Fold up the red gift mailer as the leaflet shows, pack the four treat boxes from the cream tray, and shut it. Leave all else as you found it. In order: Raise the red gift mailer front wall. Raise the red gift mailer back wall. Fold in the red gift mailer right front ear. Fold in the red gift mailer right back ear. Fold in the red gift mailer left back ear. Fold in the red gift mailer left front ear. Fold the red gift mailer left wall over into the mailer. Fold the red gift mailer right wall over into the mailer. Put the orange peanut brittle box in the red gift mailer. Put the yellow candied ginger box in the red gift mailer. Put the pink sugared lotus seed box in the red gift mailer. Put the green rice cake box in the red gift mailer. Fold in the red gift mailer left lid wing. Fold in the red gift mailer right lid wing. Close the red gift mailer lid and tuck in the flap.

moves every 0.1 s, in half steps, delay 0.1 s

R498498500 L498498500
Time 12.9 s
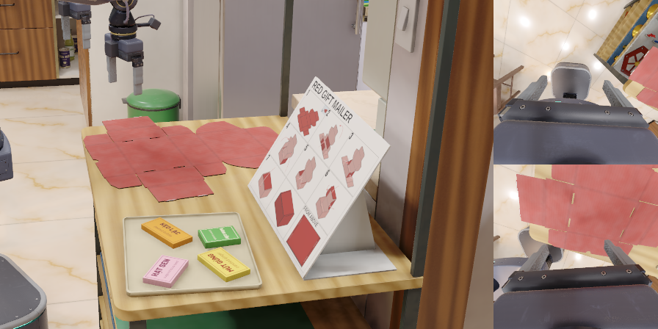C523 R429665745500600500563500422110e355592722 L381663839500600500563500422110e303595841

B499497497
B497489490
B493477480
B489466470
B485457462
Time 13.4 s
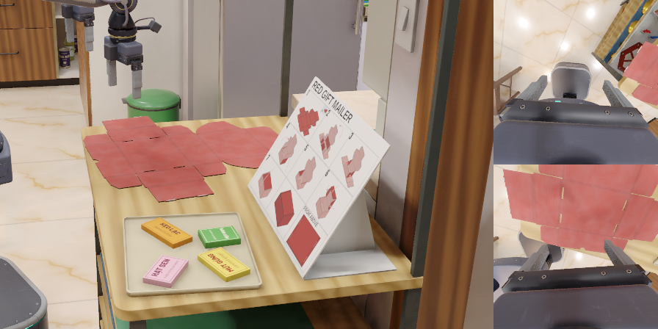C523 R430665733500600500560500420110e356592716 L386663829500600500559500420110e307595836

B483449455
B480443449
B479440445
B478438444
B478437443
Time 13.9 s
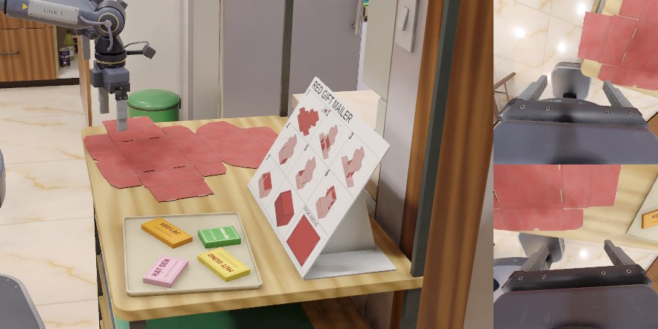C523 R429665679500600500544500410110e353592678 L404663781500600500544500410110e326595804

B479440446
B481444449
B484452457
B486459463
B490470473
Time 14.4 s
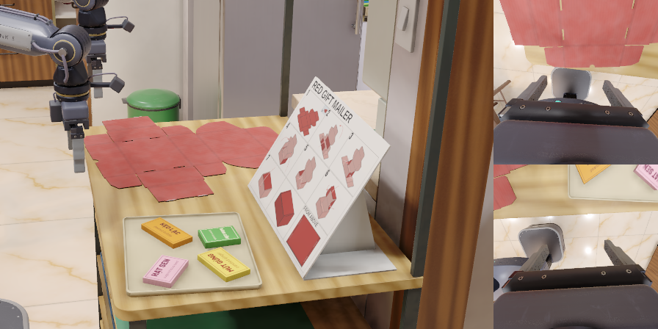C523 R419665625500600500527500404110e343592637 L413663730500600500527500404110e341595766

B494480483
B498491493
L498500504
hold
hold
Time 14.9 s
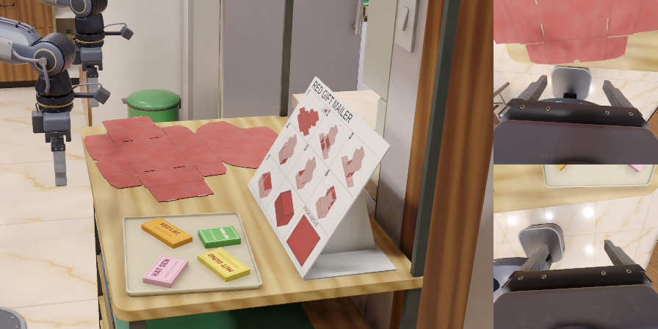C523 R415665614500600500523500403110e339592625 L413663719500600500523500403110e344595754

hold
hold
hold
R533510539500498496460 L518516549500496496460
R567522574502496494460 L539532597502494492460
